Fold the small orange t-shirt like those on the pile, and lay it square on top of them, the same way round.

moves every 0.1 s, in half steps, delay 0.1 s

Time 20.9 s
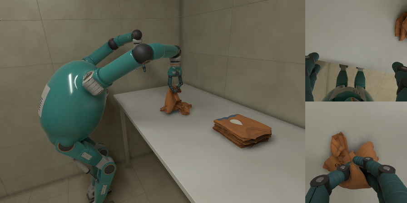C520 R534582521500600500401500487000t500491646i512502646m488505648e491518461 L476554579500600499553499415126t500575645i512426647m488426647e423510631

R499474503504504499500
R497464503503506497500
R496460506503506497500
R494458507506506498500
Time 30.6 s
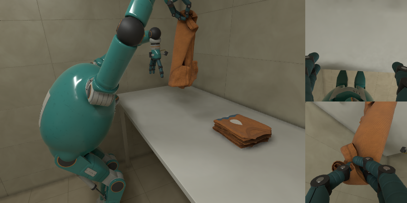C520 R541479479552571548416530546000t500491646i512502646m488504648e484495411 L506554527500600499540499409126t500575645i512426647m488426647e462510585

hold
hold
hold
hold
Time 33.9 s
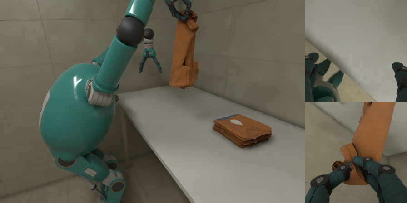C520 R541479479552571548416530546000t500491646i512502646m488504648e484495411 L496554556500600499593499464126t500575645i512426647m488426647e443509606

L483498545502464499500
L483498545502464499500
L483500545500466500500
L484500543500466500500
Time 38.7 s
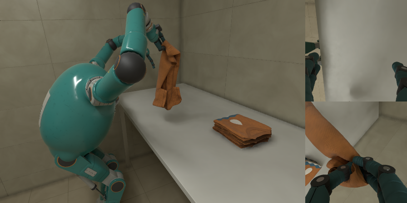C520 R515513481547560565497428569000t500492646i512502646m488504648e485521382 L485554584500600500592499540126t500575645i512426647m488426647e421511619

R487514501511510511500
R487514501511510511500
R490514502510510509500
R492512501507508508500
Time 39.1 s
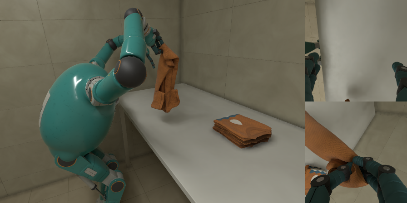C520 R513516481548558566508422563000t500492646i512502646m488504648e485524381 L485554584500600500592499540126t500575645i512426647m488426647e421511619

hold
hold
hold
hold
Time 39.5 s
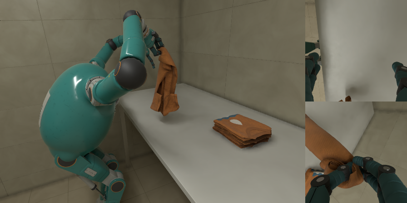C520 R512518481548558566512421560000t500492646i512502646m488504648e485525380 L485554584500600500592499540126t500575645i512426647m488426647e421511619

hold
R500500500502502499500
hold
R500500500500500500500
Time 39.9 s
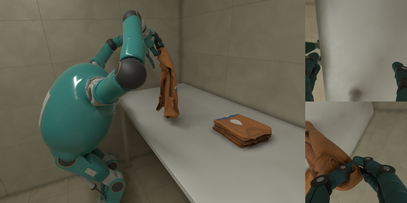C520 R512518481549557566512421560000t500492646i512502646m488504648e485525380 L485554584500600500592499540126t500575645i512426647m488426647e421511619

hold
hold
hold
hold
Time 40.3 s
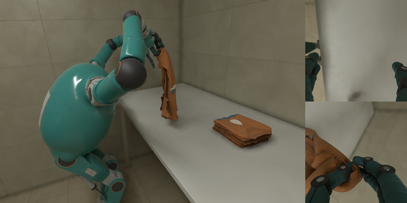C520 R512518481549557566512421560000t500492646i512502646m488504648e485525380 L485554584500600500592499540126t500575645i512426647m488426647e421511619

hold
hold
hold
hold
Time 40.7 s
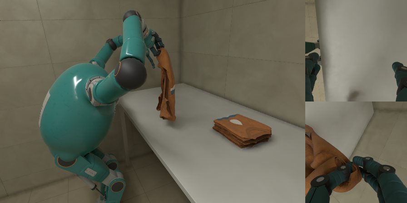C520 R512518481549557566512421560000t500492646i512502646m488504648e485525380 L485554584500600500592499540126t500575645i512426647m488426647e421511619

hold
hold
hold
hold
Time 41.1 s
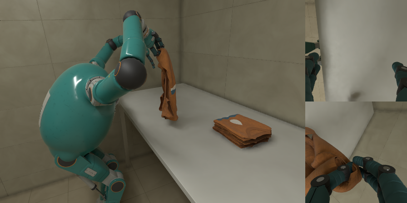C520 R512518481549557566512421560000t500492646i512502646m488504648e485525380 L485554584500600500592499540126t500575645i512426647m488426647e421511619

hold
hold
hold
hold
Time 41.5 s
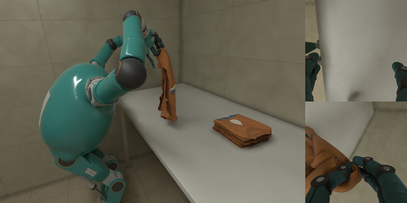C520 R512518481549557566512421560000t500492646i512502646m488504648e485525380 L485554584500600500592499540126t500575645i512426647m488426647e421511619

hold
hold
hold
hold
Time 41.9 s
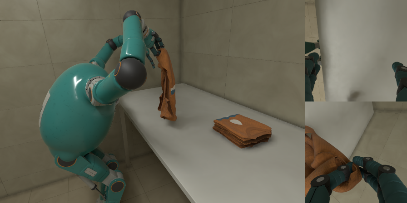C520 R512518481549557566512421560000t500492646i512502646m488504648e485525380 L485554584500600500592499540126t500575645i512426647m488426647e421511619

hold
hold
hold
hold
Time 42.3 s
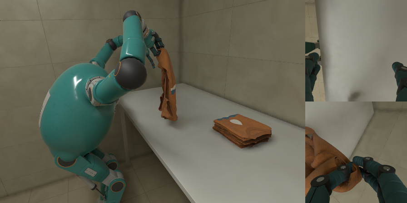C520 R512518481549557566512421560000t500492646i512502646m488504648e485525380 L485554584500600500592499540126t500575645i512426647m488426647e421511619

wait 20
R498500501
hold
Re500498500
Re500498500
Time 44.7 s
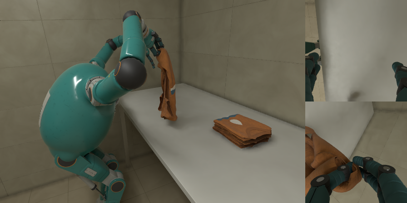C520 R512518481549557566512421560000t500492646i512502646m488504648e485525380 L485554584500600500592499540126t500575645i512426647m488426647e421511619

Re500500500
Re498502501
Re500500500
Re460476486
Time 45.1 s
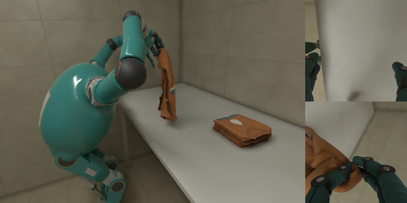C520 R512518481549557566512421560000t500492646i512502646m488504648e485525380 L485554584500600500592500540126t500575645i512426647m488426647e421511619

Re448470484
hold
hold
hold
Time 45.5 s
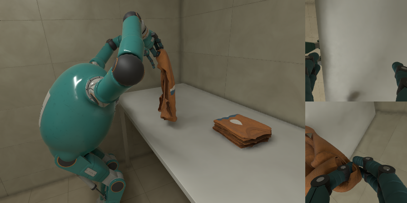C520 R511519483548559565511423562000t500492646i512502646m488504648e484522380 L485554584500600500592500540126t500575645i512426647m488426647e421511619

hold
R503494490
hold
hold
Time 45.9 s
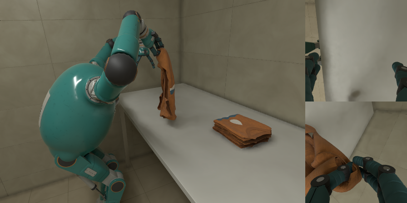C520 R512518481549557566512421560000t500492646i512502646m488504648e479521378 L485553584500600500592499540126t500575645i512426647m488426647e421511619

hold
hold
hold
hold
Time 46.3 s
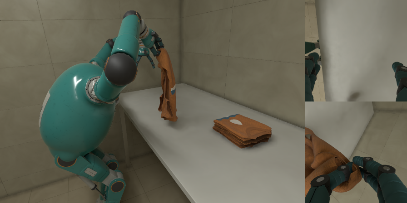C520 R512518481549557566512421560000t500492646i512502646m488504648e478521378 L485554584500600500592499540126t500575645i512426647m488426647e421511619

hold
hold
hold
hold
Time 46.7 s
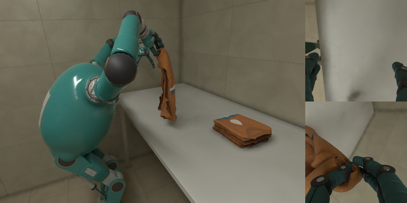C520 R512518481549557566512421560000t500492646i512502646m488504648e478521378 L485554584500600500592499540126t500575645i512426647m488426647e421511619

hold
hold
hold
hold
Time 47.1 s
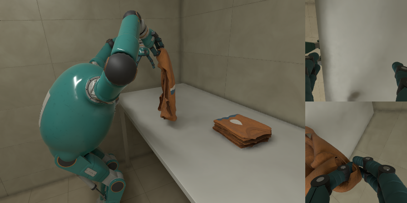C520 R512518481549557566512421560000t500492646i512502646m488504648e478521378 L485554584500600500592499540126t500575645i512426647m488426647e421511619

hold
R503502497503496501500e477498490
R507502491510494503500e453502480
R508502488515494505500
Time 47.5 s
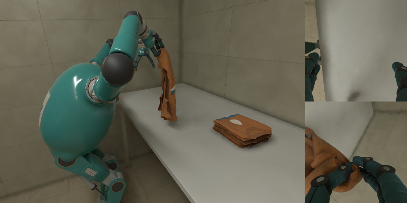C520 R512518481547557568512420559000t500492646i512502646m488504648e477520377 L485554584500600500592500540126t500575645i512426647m488426647e421511619

R508502488515494505500
R509504490513494506500
R508504493516494507500
R507504495516494507500
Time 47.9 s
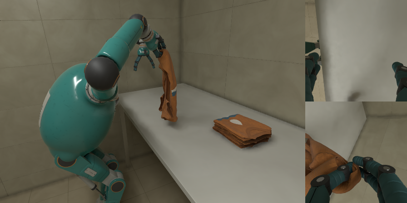C520 R514518479542550576513414550000t500492646i512502646m488504648e466522373 L485553584500600500592499540126t500575645i512426647m488426647e421511619

R505504496515494505500
R506506498517492504500
R506506500517492506500
R504506500513494506500
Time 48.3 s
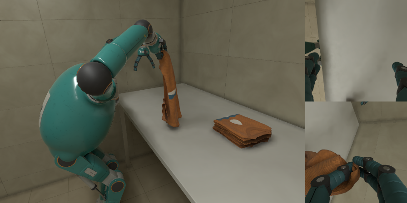C520 R515519478536542584514409539000t500492646i512502646m488504648e461525370 L485554584500600500592499540126t500575645i512426647m488426647e421511619

R503504503509496505500
R498504507500500500500
R495504515488506496500
R490504523481510495500
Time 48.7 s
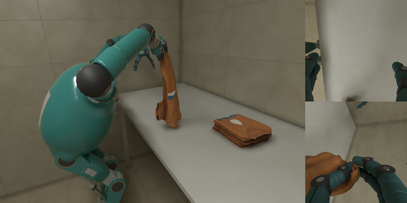C520 R515520479534540585515408537000t500492646i512502646m488504648e461526370 L485554584500600500592499540126t500575645i512426647m488426647e421512619

R486504529480510493500
R483506533482508492500
R482506535482508492500e604504536
R483506533483508494500e654532558
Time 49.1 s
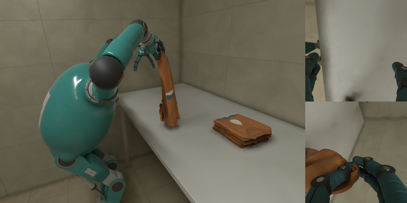C520 R512522486541550576514414549000t500492646i512502646m488504648e469522374 L485553584500600500592499540126t500575645i512426647m488426647e421511619

R489502528488508496500e661542581
R492502524490508497500e628530585
R489502528488508496500e599504592
R485508534483508494500
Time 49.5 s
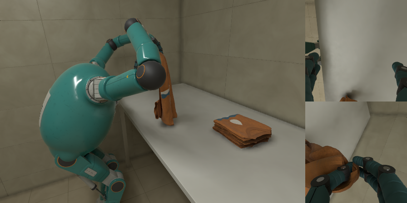C520 R510522492547556569514419557000t500492646i512502646m488504648e500529389 L486554584500600500592500540126t500575645i512426647m488426647e421511619

R488512535480508493500
R493516531481508495500
R501526530482506498500
R511538532483506500500
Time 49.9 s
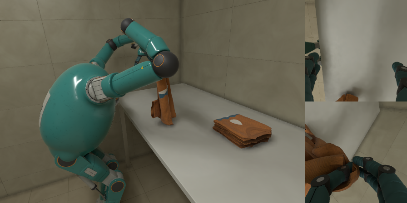C520 R508525499553562558514427567000t500492646i512502646m488504648e513524408 L485554584500600500592499540126t500575645i512426647m488426647e421511619

R521548537486504501500
R526558539486504501500
R532564539484504502500
R534564538484504502500
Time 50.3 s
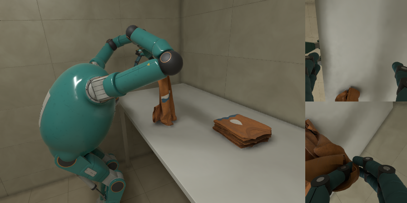C520 R512537507554569548517435574000t500492646i512502646m488504648e519524420 L485554584500600500592499540126t500575645i512426647m488426647e421511619

R537560535486504503500
R538554530490504502500
R539552528491502504500
R538548526493500505500
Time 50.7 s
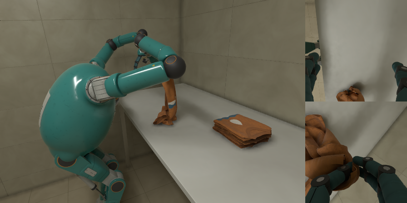C520 R521550514554575539520443580000t500492646i512502646m488504648e523530428 L485554584500600500592499540126t500575645i512426647m488426647e421511619

R540546525493500505500
R543546526493502505500
R541546529495502504500
R543546526495500504500
